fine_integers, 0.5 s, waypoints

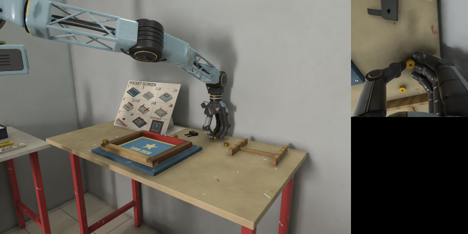R 947 13 26, -1 -1 -100, 100 4 -1, 20, tips 0 -20 174, 30 16 176, 0 23 178, -30 16 176. Camera 168 -948 433, 48 84 -25, 86 -50 -2
94711,1323,2566,-21723,-22695,127,1953,0,-1996,17435,3034,1607,17621,0,2287,17814,-3035,1602,17599

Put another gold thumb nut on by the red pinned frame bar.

90950,266,9300,-20619,-23718,-132,452,0,-1395,17211,3034,1677,17579,0,1277,17507,-3034,1669,17585
